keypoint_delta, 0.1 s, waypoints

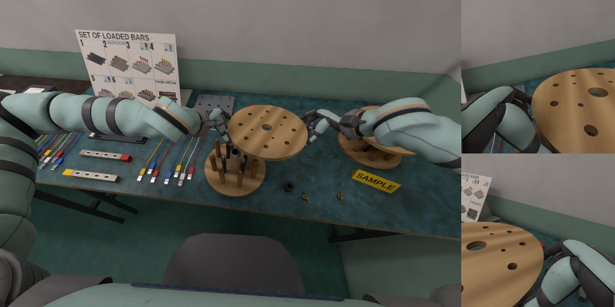R 201 342 303, -58 81 3, 5 0 100, 52, tips 15 -7 103, 13 80 105, 5 37 63. L 0 342 307, 58 81 0, 0 0 -100, 58, tips 14 7 102, 13 -90 104, 5 -37 63. Base. Head 3 49. Camera 499, -1 83 55, 100 1 0

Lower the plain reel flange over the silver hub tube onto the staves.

R498500499501500505501499496t503501500i501497501m500500500 L501499501499500504499500495t503499501i501501500m500500500 B492491528 E496498
